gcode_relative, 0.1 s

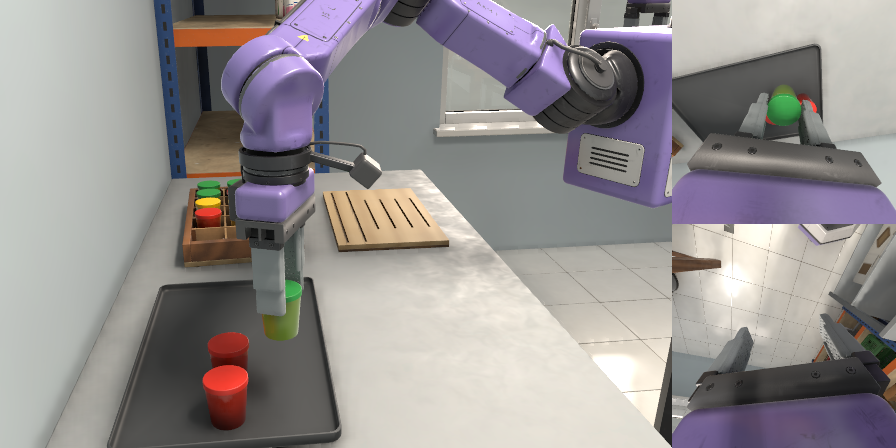R 382 -398 301, 0 0 -100, 0 100 0, 94. L 8 748 133, 0 0 -100, -66 75 0, 44. Base. Camera -525 1014 425, 79 -50 -35, -53 -85 -1

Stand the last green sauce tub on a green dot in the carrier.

T2 G91 G1 X22.4 Y-8.8 Z0.1 A-0.1 B0.1 C-1.0 S41.7
